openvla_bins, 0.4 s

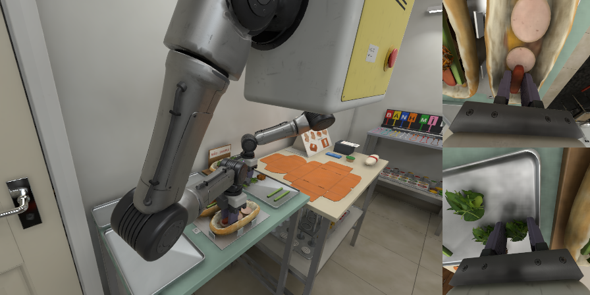R 122 139 1041, -5 93 36, -67 -29 68, 40. L 29 236 708, -4 93 36, 66 29 -69, 21. Camera 514, 4 -93 -35

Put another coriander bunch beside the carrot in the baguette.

128 128 128 127 128 128 91 128 128 128 128 128 128 88
